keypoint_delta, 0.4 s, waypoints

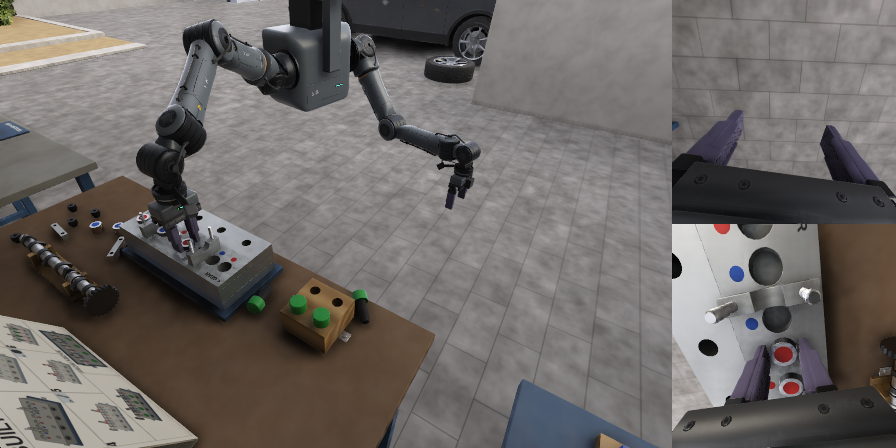R -350 557 650, 0 100 0, -56 0 -83, 36. L 488 794 1191, 0 100 0, 67 0 74, 94. Base. Camera 1526, 1 61 79, 100 -1 0

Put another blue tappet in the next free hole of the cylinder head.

R497489501506501510493501491 L500500500 B500500500
